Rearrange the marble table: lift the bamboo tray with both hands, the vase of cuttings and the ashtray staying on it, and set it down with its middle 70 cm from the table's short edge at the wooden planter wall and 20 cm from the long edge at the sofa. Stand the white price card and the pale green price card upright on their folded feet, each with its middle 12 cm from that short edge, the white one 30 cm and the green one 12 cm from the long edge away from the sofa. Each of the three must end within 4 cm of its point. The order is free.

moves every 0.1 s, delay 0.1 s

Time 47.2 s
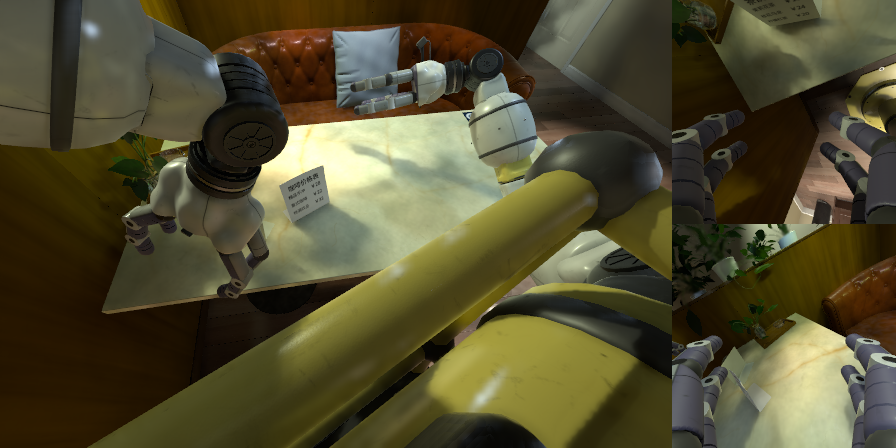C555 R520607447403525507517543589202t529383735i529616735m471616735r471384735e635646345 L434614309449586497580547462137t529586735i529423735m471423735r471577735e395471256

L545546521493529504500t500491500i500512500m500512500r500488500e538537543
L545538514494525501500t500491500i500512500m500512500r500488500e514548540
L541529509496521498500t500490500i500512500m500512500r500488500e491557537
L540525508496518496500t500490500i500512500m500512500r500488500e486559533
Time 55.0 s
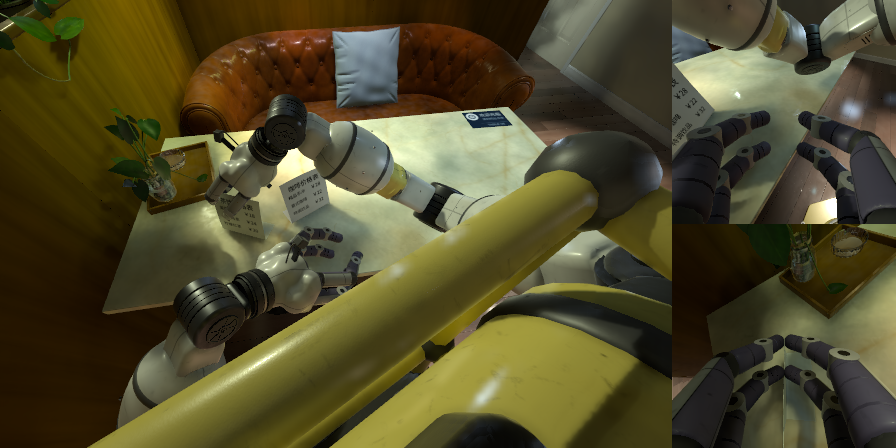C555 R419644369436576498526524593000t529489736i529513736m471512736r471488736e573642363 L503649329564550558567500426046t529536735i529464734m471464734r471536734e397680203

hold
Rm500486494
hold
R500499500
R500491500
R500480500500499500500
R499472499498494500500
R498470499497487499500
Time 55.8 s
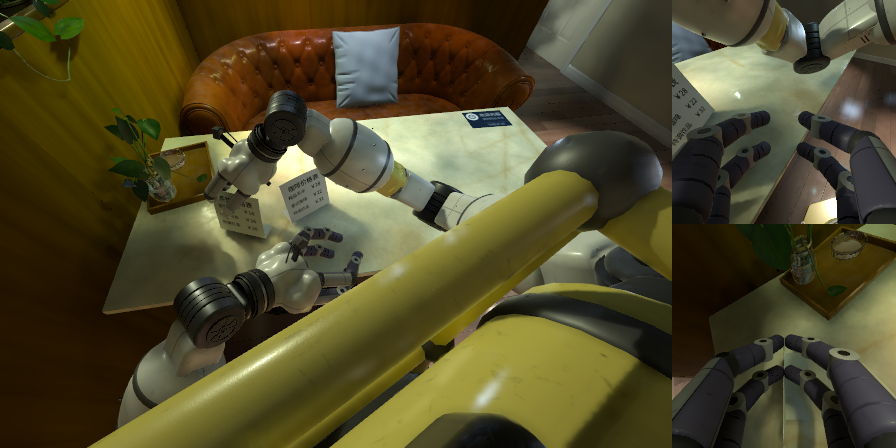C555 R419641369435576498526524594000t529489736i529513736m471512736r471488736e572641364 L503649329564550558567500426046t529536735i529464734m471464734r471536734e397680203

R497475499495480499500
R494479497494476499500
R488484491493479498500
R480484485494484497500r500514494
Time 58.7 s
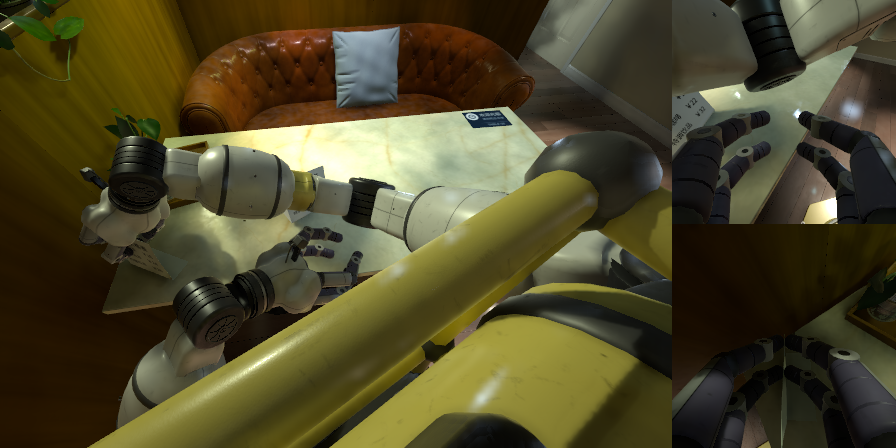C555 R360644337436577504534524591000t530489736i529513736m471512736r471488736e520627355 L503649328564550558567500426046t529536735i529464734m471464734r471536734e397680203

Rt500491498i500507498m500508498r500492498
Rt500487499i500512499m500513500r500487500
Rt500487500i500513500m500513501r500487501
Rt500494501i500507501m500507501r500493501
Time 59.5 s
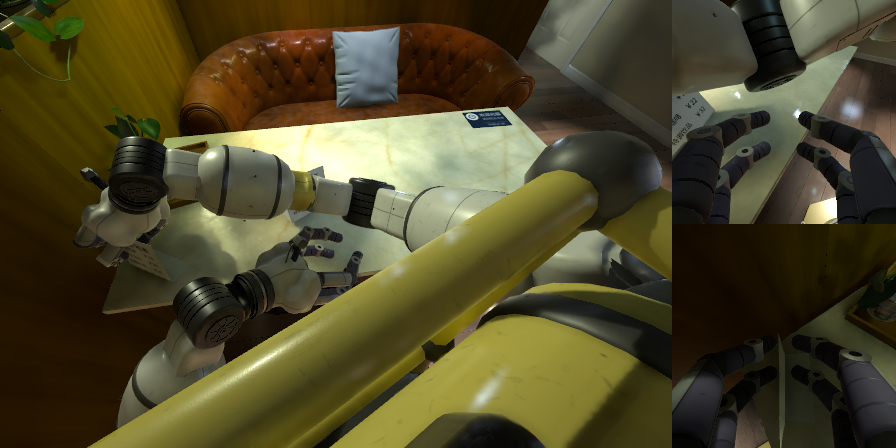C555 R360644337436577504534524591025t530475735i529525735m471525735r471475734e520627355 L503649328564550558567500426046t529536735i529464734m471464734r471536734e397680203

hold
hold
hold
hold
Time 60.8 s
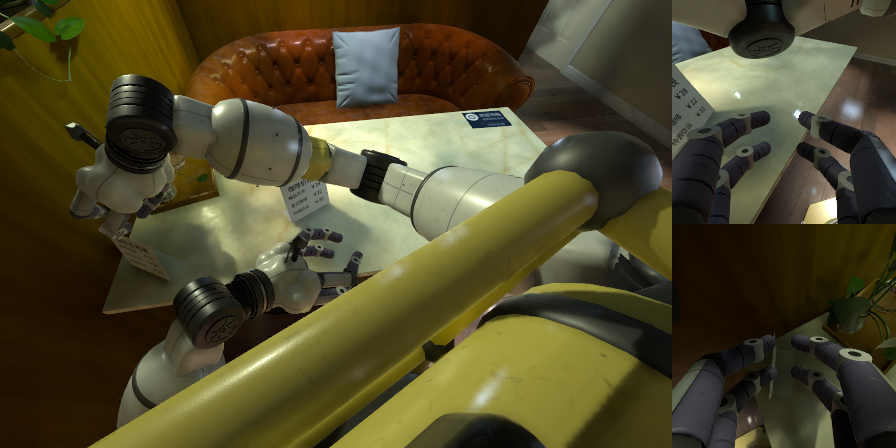C555 R378617345435576510521506597024t530475735i529525735m471525735r471475734e531611372 L502649328564550558567500426046t529536735i529464734m471464734r471536734e397680203

R546500549529474493500e555473533
R543505554528470492500e560473530
R535509556526468490500
R527510555523468489500
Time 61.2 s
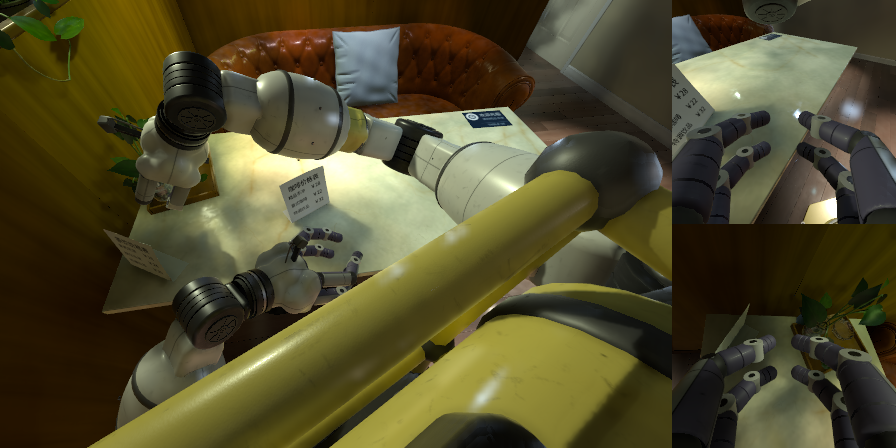C555 R394616363437575517489469594024t530475735i529525735m471525735r471475734e549603382 L502649328564550558567500426046t529536735i529464734m471464734r471536734e397680203

R518511555522469487500
R512511558521470485500
R506513561520470485500
R501515561517472485500
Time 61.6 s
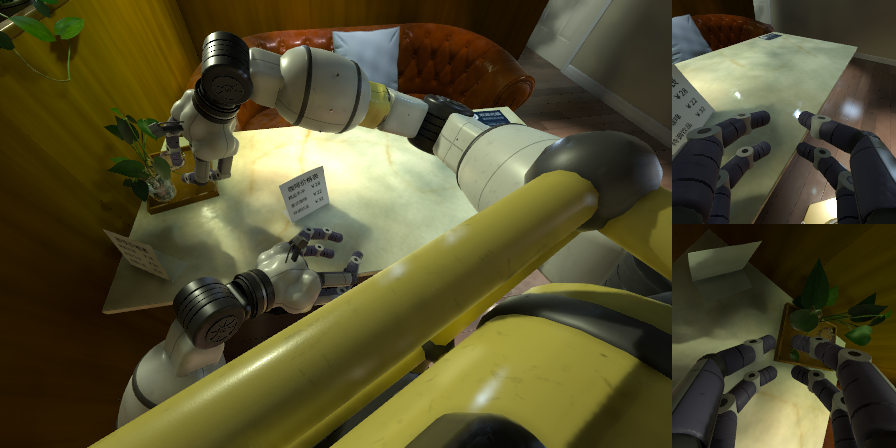C555 R403622389444581515439447559024t530475735i529525735m471525735r471475734e561589389 L503649328564550558567500426046t529536735i529464734m471464734r471536734e397680203

R498518561516473488500
R493519562516473493500e490487501
R490521560516473495500e489483501
R488519556517473493500e479482498
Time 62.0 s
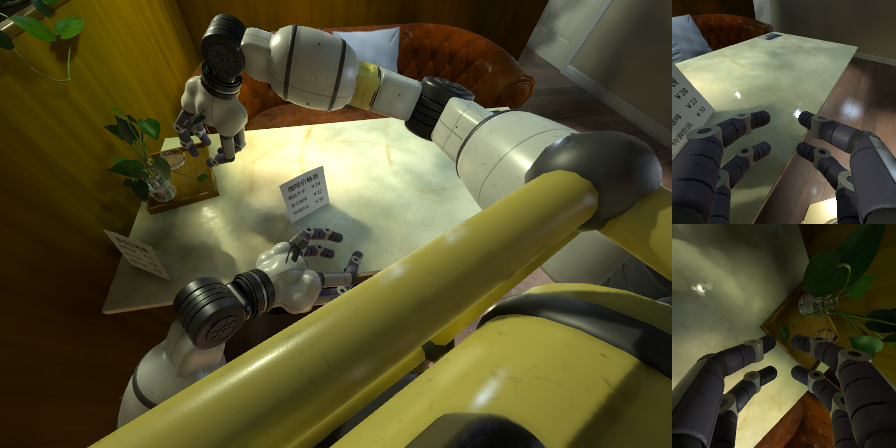C555 R402628410451586512417449522024t530475735i529525735m471525735r471475734e558583389 L503649329564550558567500426046t529536735i529464734m471464734r471536734e397680203

R484519549516473491500e465484494
R481522540511476492500
R480527536508479493500
R479531528503485497500
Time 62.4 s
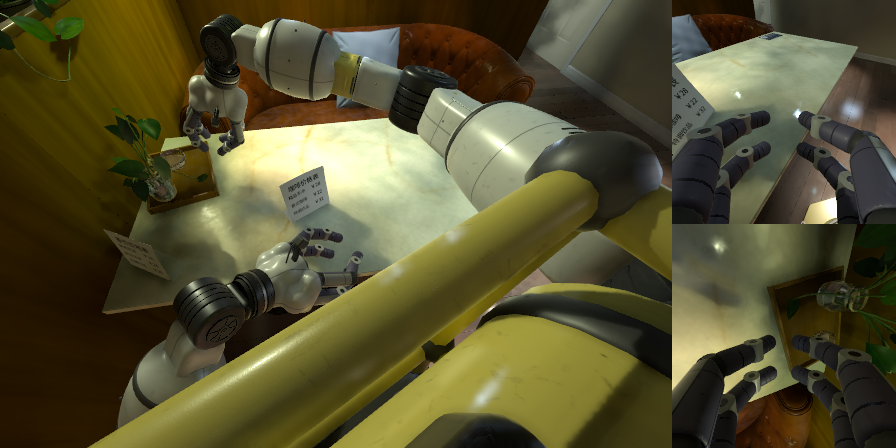C555 R395638433457590506412460475024t530475735i529525735m471525735r471475734e538577384 L503649328564550558567500426046t529536735i529464734m471464734r471536734e397680203

R478534519500491501500
R481533511499497502500
R485527503501500501500
R490514499
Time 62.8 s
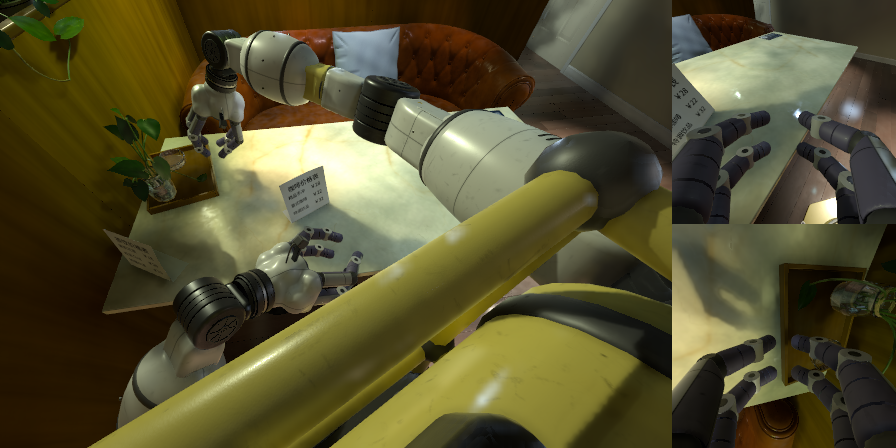C555 R388651439456590497417458464024t530475735i529525735m471525735r471475734e522580376 L503649328564550558567500426046t529536735i529464734m471464734r471536734e397680203

hold
hold
hold
hold
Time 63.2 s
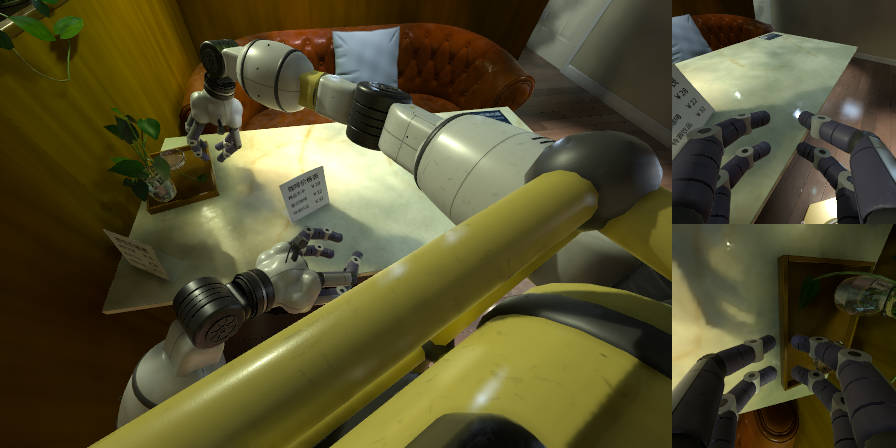C555 R386653440457590500416459464024t530475735i529525735m471525735r471475734e522580376 L503649328564550558567500426046t529536735i529464734m471464734r471536734e397680203

hold
hold
R499500499
hold
hold
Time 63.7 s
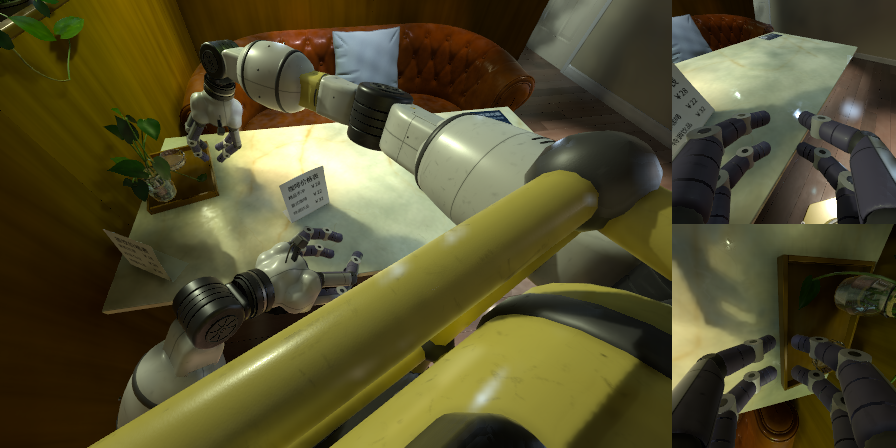C555 R386653439456590500416459464024t530475735i529525735m471525735r471475734e522581377 L503649328564550558567500426046t529536735i529464734m471464734r471536734e397680203

hold
R495511499501500497500
R490522497503500493500
R484530493504500490500
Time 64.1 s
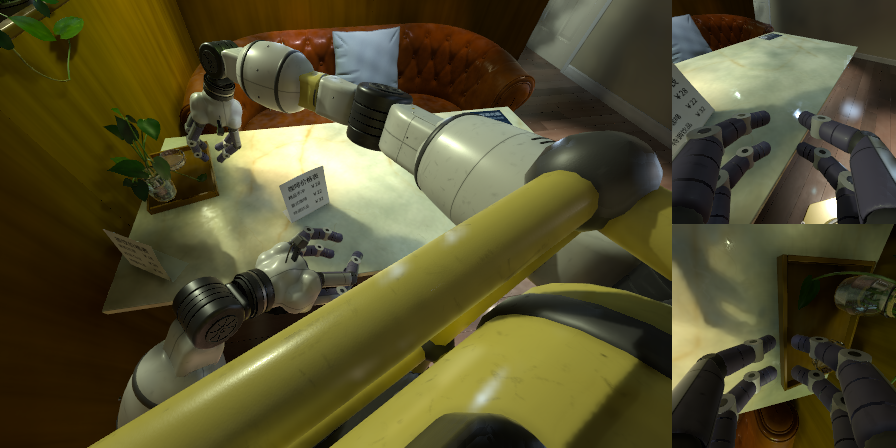C555 R384656439458591500415461463024t530475735i529525735m471525735r471475734e516580373 L502649328564550558567500426046t529536735i529464734m471464734r471536734e397680203

R483527494505501490500
R487521495504501493500
R491514496504501495500
R494514498
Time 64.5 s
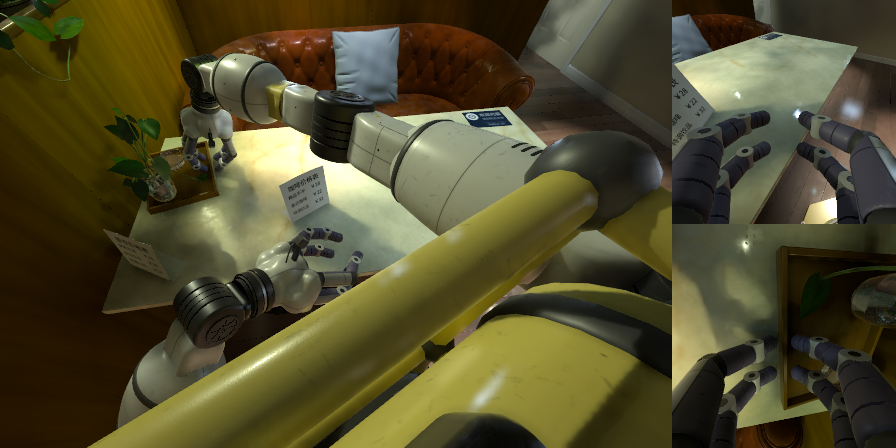C555 R380664437468595503412471462022t529477734i529525735m471525735r471475734e500578363 L503648329564550558567500426046t529536735i529464734m471464734r471536734e397680204

hold
Rt501494503 L499500501
R495512499t501493503
Rt501493504
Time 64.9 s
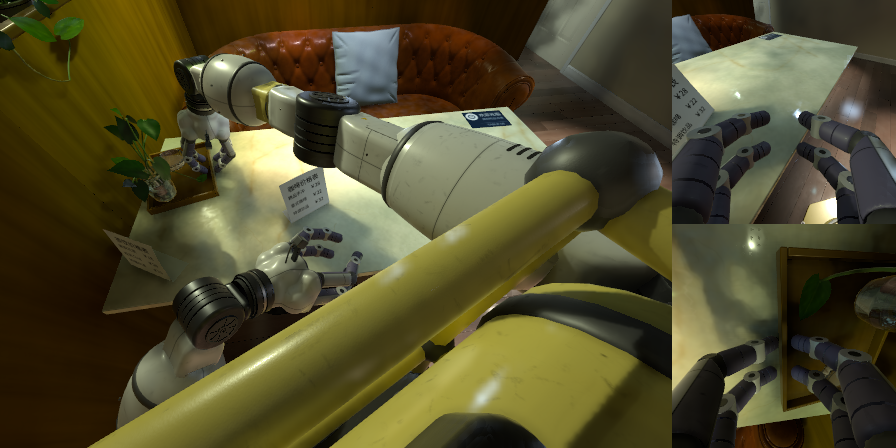C555 R380665437471596505411475461020t529479732i529525735m471525735r471475734e493575357 L502649329564550558567500426046t529536735i529464734m471464734r471536734e397680203

Rt501492504
R495512500
R495510500t501491504 L499500500
R495508500t501498503i500495500m500495500r500504500
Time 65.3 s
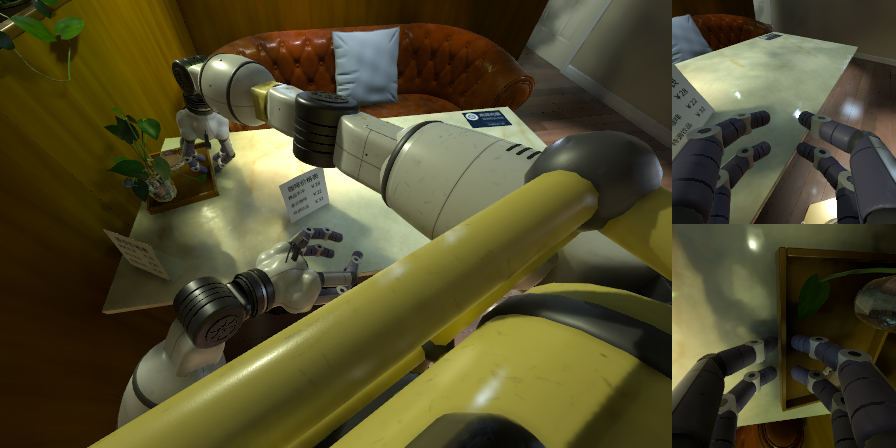C555 R380665437472596505411476461021t529478733i529525735m471525735r471475734e493575357 L503648329564550558567500426046t529536735i529464734m471464734r471536734e397680203

Rt501502502
Rt501503501i500495500m500495500r500504500
Rt500504500i500495500m500495500r500505500
R496508501t500498501i500495500m500495500
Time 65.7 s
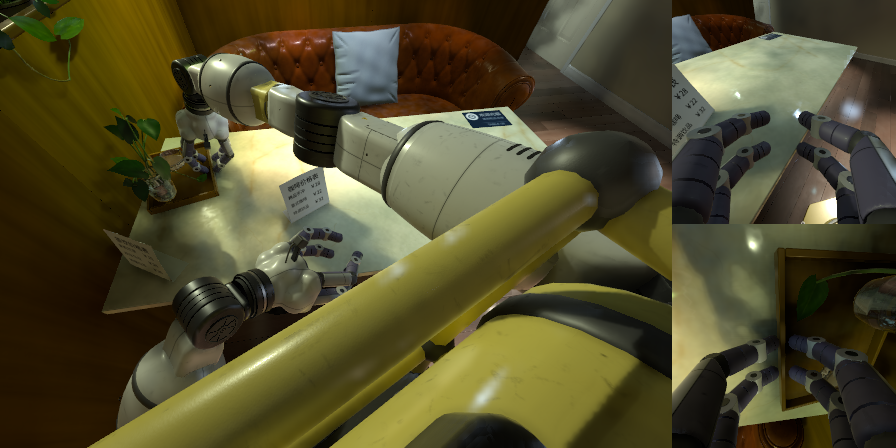C555 R379665437472596506411476461014t529481734i529520735m471520735r471479734e494575357 L502648329564550558567500426046t529536735i529464734m471464734r471536734e397680203

Ri500495500m500494500r500505500
Ri500495500m500494500r500505500
Ri500494500m500494500r500500501
Ri500494500m500500499r500500499 L500501501
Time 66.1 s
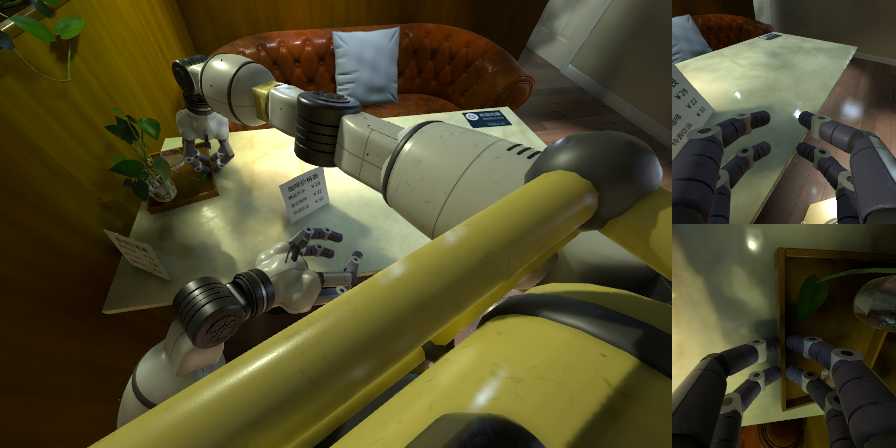C555 R379665437471596505411476462009t529481734i529515735m471514735r471483735e494575358 L502648329564550558567500426046t529536735i529464734m471464734r471536734e397680203

Rt500507498i500489495m500489495r500513495
Rt500516494i500478489m500478489r500526489
Rt500522490i500470483m500469484r500534483
Rt500520491i500471485r500533484
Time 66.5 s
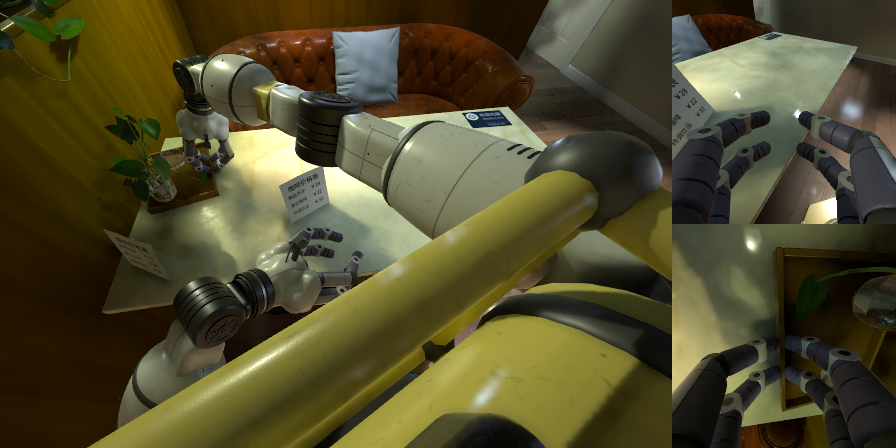C555 R379665437471595505411475462004t529482733i529511734m471512734r471484734e495576359 L503649329564550558567500426046t529536735i529464734m471464734r471536734e397680203

Rm500470485r500532484
Ri500472486
hold
hold
R501505498501504501500
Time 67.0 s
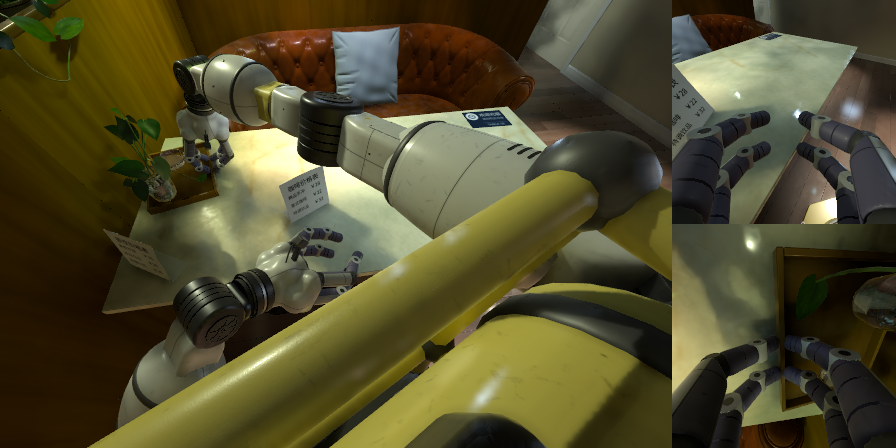C555 R379665437471595505411475462003t529482733i529511734m471512734r471484734e496576359 L502649329564550558567500426046t529536735i529464734m471464734r471536734e397680203

R507503495501507501500e542514533
R513502491500509501500e548512535
R519502486499513501500
R524502483499517501500i500473486r500529486 L500500500
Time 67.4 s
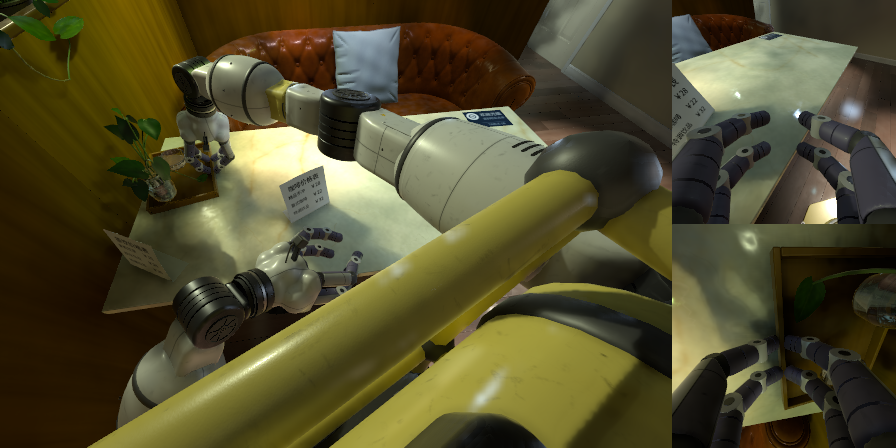C555 R381665435471595509408475469003t529482733i529511734m471513734r471486734e507579368 L502649329564550558567500426046t529536735i529464734m471464734r471536734e397680203

R528502480499521501500
R529503478497523500500r500523489
R527505477496524500500t501520491i500472485r500523489
R525505479495525500500
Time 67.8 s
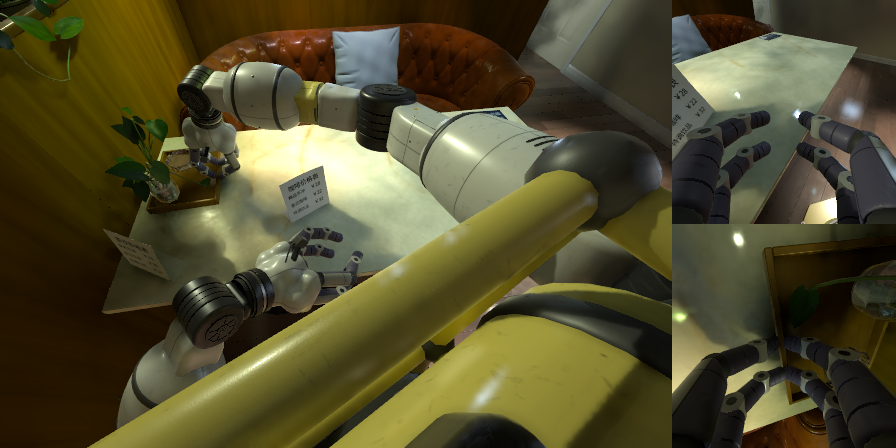C555 R391664428473594520404474494003t529482733i529511734m471512734r471493731e527583379 L502648329564550558567500425046t529536735i529464734m471464734r471536734e397680203

R523505478495525499500
R520505479495525499500e505500502
R518505478496527499500
R517505479496527499500
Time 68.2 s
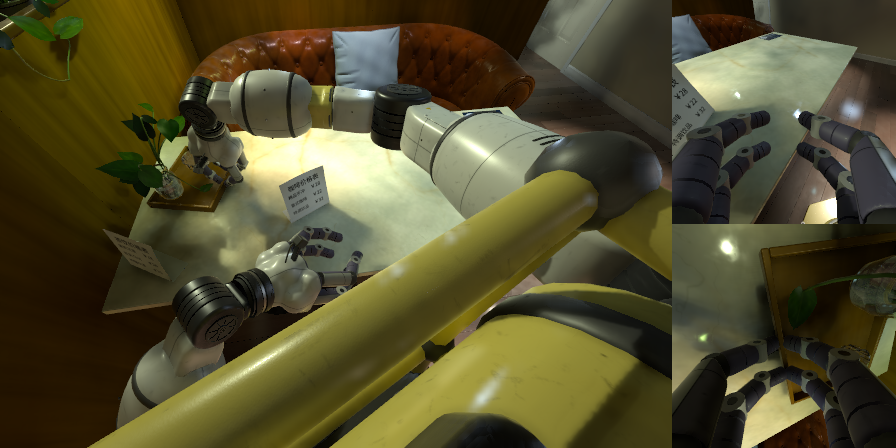C555 R401664418480594528409472529003t529482733i529511734m471514734r471494731e536583383 L502648329564550558567500426046t529536735i529464734m471464734r471536734e397680203

R514505480496527499500
R512505481495527499500
R510505482496527500500
R509505484496527500500i500474486m500467484r500520489
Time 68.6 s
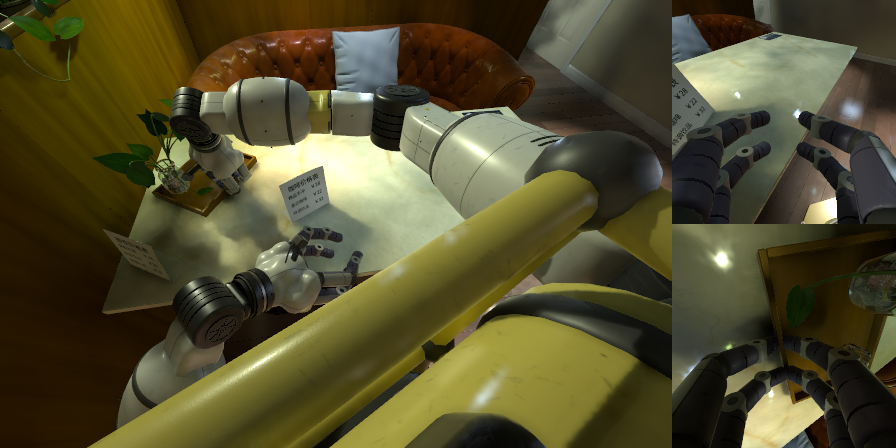C555 R406664411489594532421472554004t528481734i529510734m471514734r471495731e534585382 L502649329564550558567500426046t529536735i529464734m471464734r471536734e397680203

R508505485497528500500e484503492
R506505486497528500500
R505505488497529501500
R504505490497529501500
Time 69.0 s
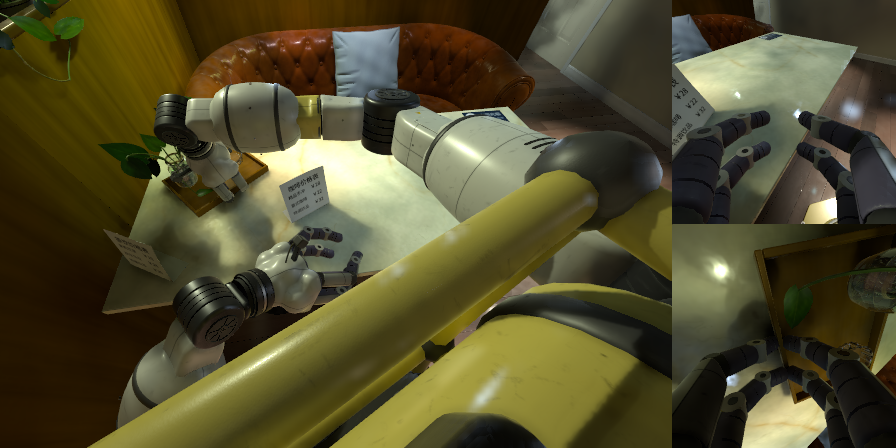C555 R410664405500594533443473577004t528480734i529510734m471515734r471495730e528585379 L502649329564550558567500426046t529536735i529464734m471464734r471536734e397680203

R503505493498528501500i499476487
R502505494498528501500
R502505497499529502500e482504489
R502505499499528502500e484503490
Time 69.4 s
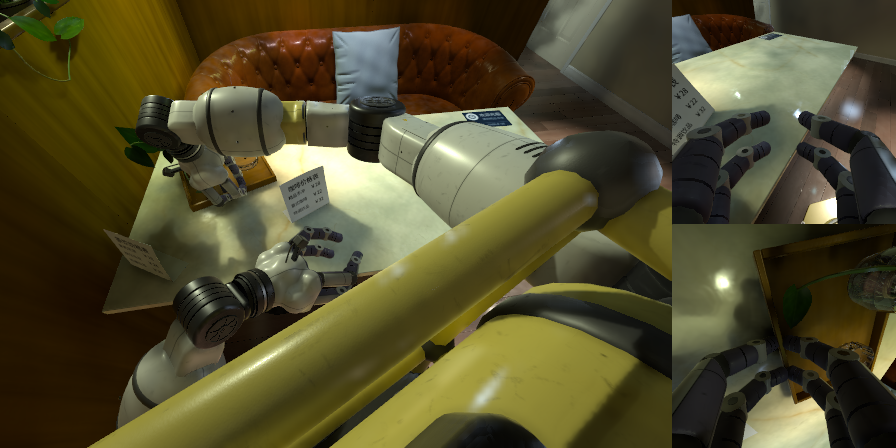C555 R411664401512595530476474594004t528480734i529509734m471515734r471495730e518587373 L503649329564550558567500426046t529536735i529464734m471464734r471536734e397680203

R501505501499529502500e484503489
R501505503500528502500
R501505505500528502500i499477488m499465483
R502505507501529502500
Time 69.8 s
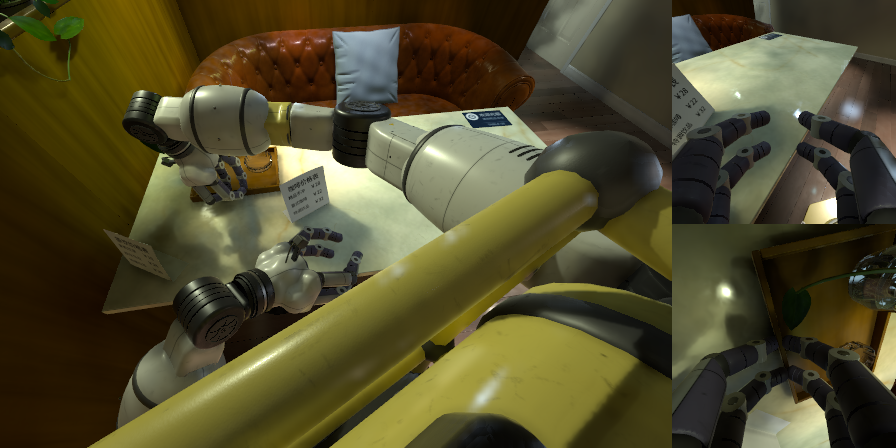C555 R411664401522595523509474596004t528480734i529509733m471516734r471496730e509587368 L502649329564550558567500426046t529536735i529464734m471464734r471536734e397680203

R502505509501529502500
R503505511501528502500i499477489m499465483
R504505511501526502500i499477489m499465483 L500500500
R504505512502524502500i499477489m499465483
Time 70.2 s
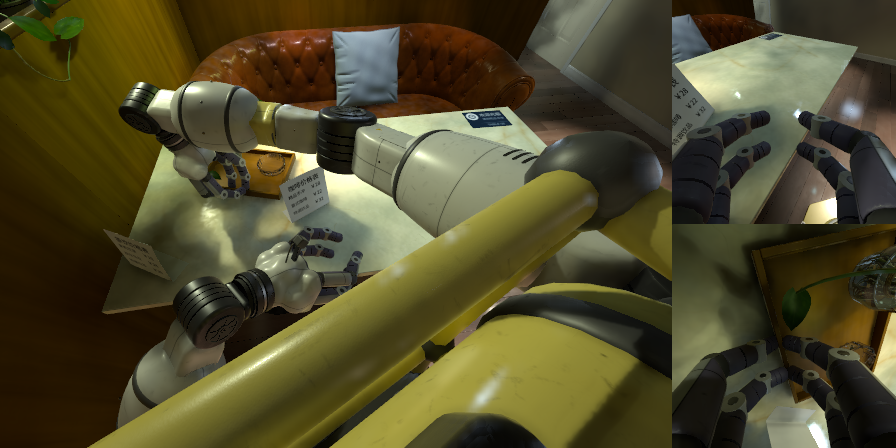C555 R412664404528595514541475588004t528480734i529509734m471515734r471496730e502585362 L502649329564550558567500426046t529536735i529464734m471464734r471536734e397680203

R503505510502520502500i498478489m499464483
R503505509502516501500i498478489m499464483
R503505506502511501500t502523490i498478489m499464483
Ri498478489m499464483
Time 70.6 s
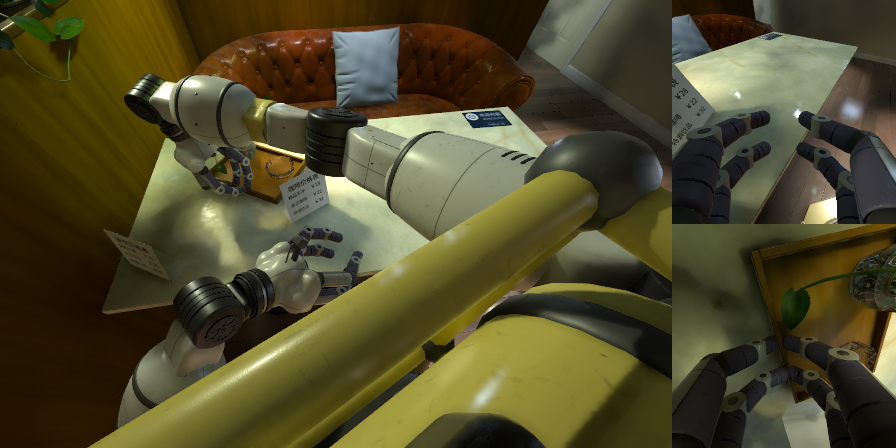C555 R413664408531595508558475577004t528480734i529509734m471516735r471496730e497583359 L502649329564550558567500426046t529536735i529464734m471464734r471536734e397680203

Ri498479489m499463482
Ri498479489m499463482
Rt502521491i498481490m499467484r500517491
R501504501501504501500t501510496i499491496m499484494r500508496
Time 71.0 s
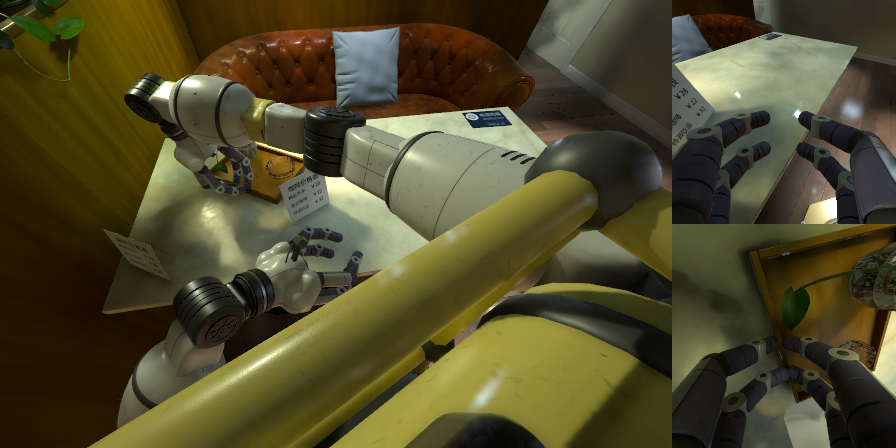C555 R413664408531595508558474577004t528480734i529509734m471516735r471496730e498584359 L503649329564550558567500426046t529536735i529464734m471464734r471536734e397680203

R499501499500501501500t500499500i500501500m500501500r500499500
R499500499500501500500t500497500i500502500m500503500r500497500
R500500500500501501500t500495500i500503499m500505500r500496500
R501501500502498503500t501493500i500512499m500509500r500488502e516502514
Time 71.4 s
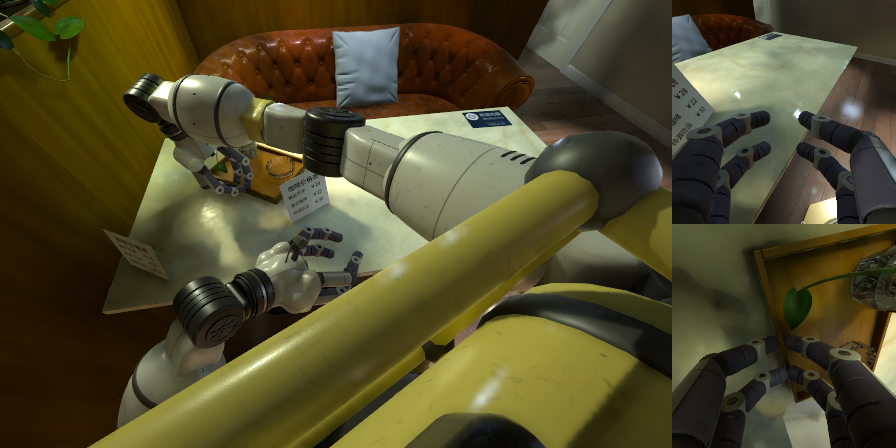C555 R413664407531595508557474578009t528477734i529512734m471518735r471494730e497583359 L503649329564550558567500426046t529536735i529464734m471464734r471536734e397680203

R503501500504492506500t501497500i500514500m500508500r500486503
R504502499505488508500t501502500i500510501m500504500r500488503
R504503499504486509500i500503501r500492503
R504505499503487508500m500499500
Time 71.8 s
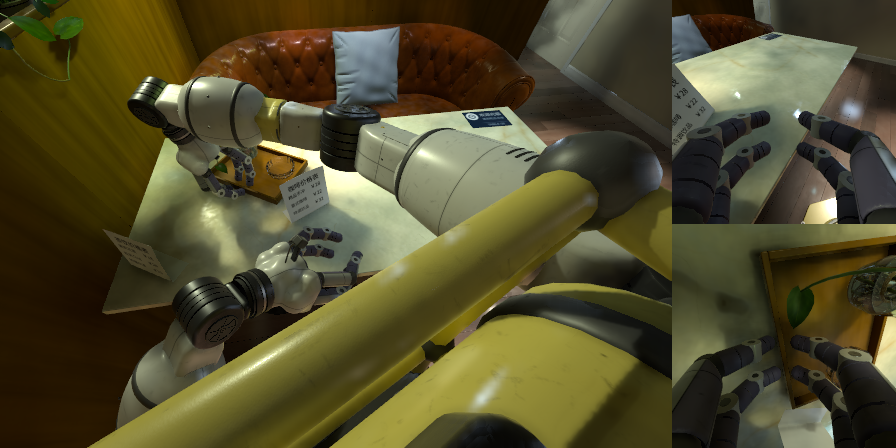C555 R413664407522596518550473583025t529475734i529525734m471526735r471480733e513588369 L502649328564550558567500426046t529536735i529464734m471464734r471536734e397680203

R505504500502489507500
R503503499501494504500
Rr500499500
R499500500499500500500
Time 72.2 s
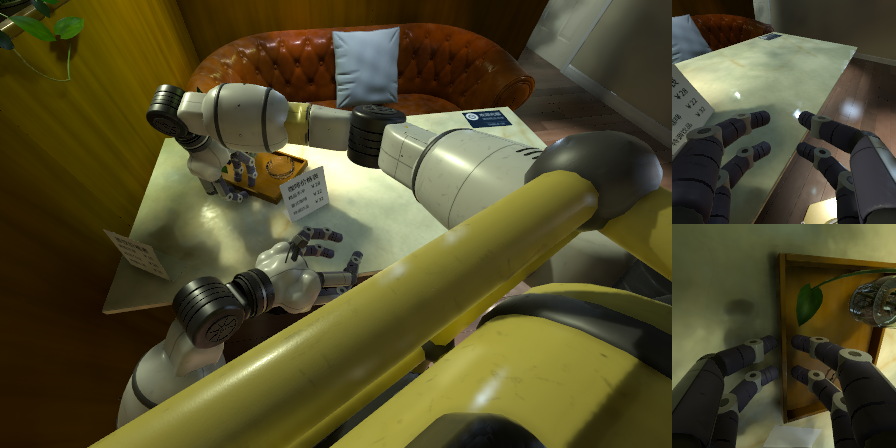C555 R414666407511596524541473587023t529476734i529525735m471525735r471477735e522591374 L502649328564550558567500426046t529536735i529464734m471464734r471536734e397680203

Rt500501501i500498500m500497500r500503500
R500500500499500500500t500504501i500495500m500494500r500505500
Rt500504500i500495500r500505500
Rt500506500i500495500m500494500r500506500
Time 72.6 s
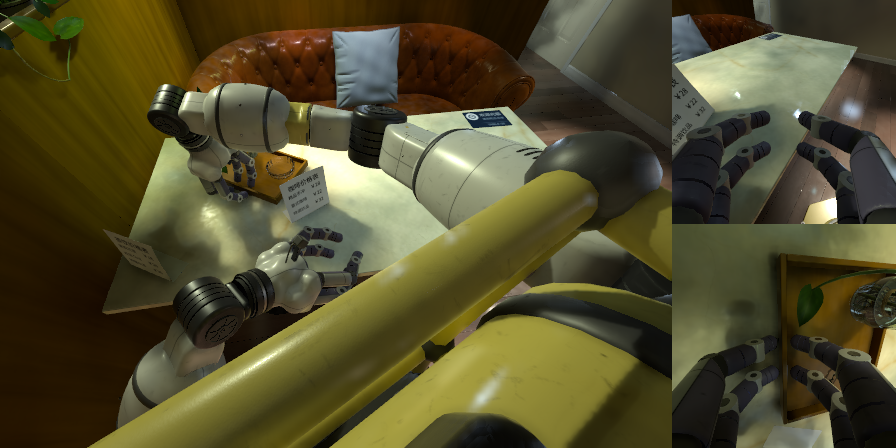C555 R414665407511597524540474588019t529478735i529523735m471522735r471479735e522591374 L503649329564550558567500426046t529536735i529464734m471464734r471536734e397680203

Rt500506500i500495500m500494500r500506500
R500500500t500505500i500495500m500494500r500506500
Rt500501500i500495500m500499500r500500499
Rt500506497i500492497m500491496r500509496
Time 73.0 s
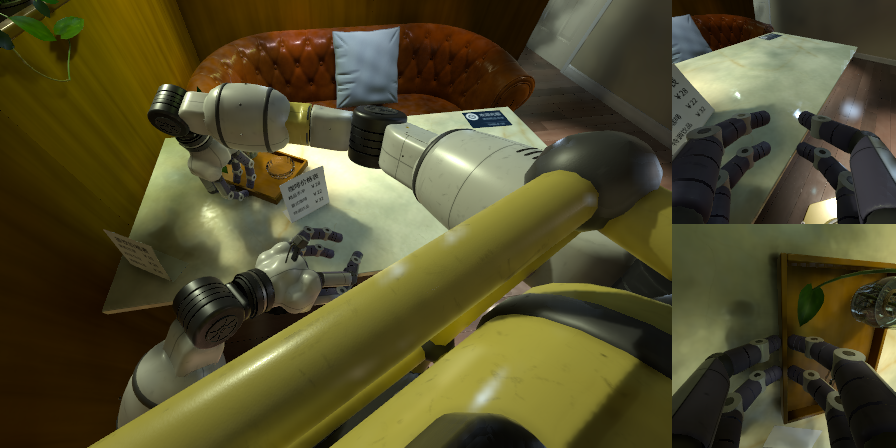C555 R414666407511597523540474588008t529484735i529517735m471517736r471484735e522591374 L503649329564550558567500426046t529536735i529464734m471464734r471536734e397680203

Rt500515493i500481491m500479490r500521490
Rt500522490i500471485m500469485r500532485
Rt500522490i500470485m500468484r500532485
Ri500470485
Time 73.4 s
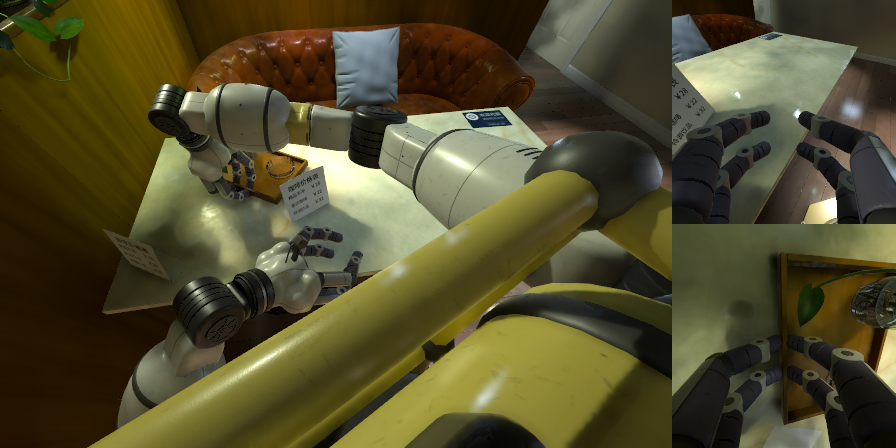C555 R414666407511597523540475588003t529486734i529515734m471515734r471486734e522592374 L503649329564550558567500426046t529536735i529464734m471464734r471536734e397680203

Rr500531485
hold
hold
hold
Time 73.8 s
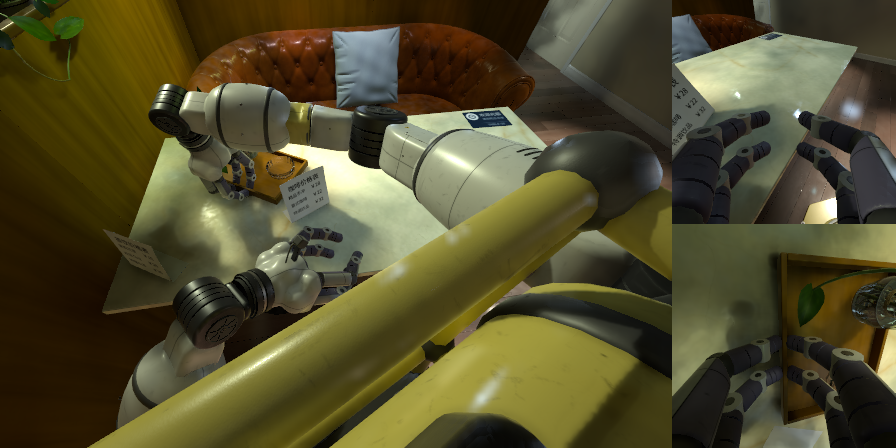C555 R414666407511597523541475588003t529486734i529515734m471515734r471486734e522592374 L503649329564550558567500426046t529536735i529464734m471464734r471536734e397680203

R498499502501504500500
R495499503501508500500
R491499505501512499500
R490499507501516499500
